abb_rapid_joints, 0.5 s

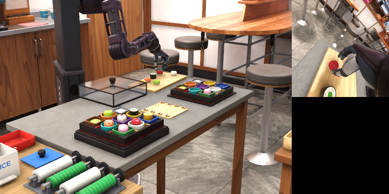R joints -1 20 -36 111 3 -63 20, 379 -41 57, 0 0 -100, 93 37 0, 40, tips 12 13 105, 20 66 105, 5 66 105, -8 34 55, -17 33 50. Torso joints 830. Base. Camera -461 -1998 607, 34 88 -32, 93 -36 -1
MoveAbsJ [-0.9,19.8,-35.9,111.3,3.4,-63.4,20.4], vmax, fine, tool0;
g_MoveTo 39.7;
Set_thumb [12.4,13.4,104.7];
Set_index [19.6,65.5,105.2];
Set_middle [5.3,65.9,105.3];
Set_ring [-8.0,34.0,55.3];
Set_little [-17.5,32.7,50.0];
Set_torso [829.6];
Set_base [0.0,0.0,0.0];

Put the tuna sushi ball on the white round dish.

MoveAbsJ [-1.4,19.3,-36.2,107.2,2.5,-59.0,20.4], vmax, fine, tool0;
g_MoveTo 41.7;
Set_thumb [12.5,12.2,104.7];
Set_index [19.6,66.5,105.2];
Set_middle [5.3,66.9,105.3];
Set_ring [-8.1,34.2,54.7];
Set_little [-17.2,32.7,50.1];
Set_base [0.0,0.1,0.0];
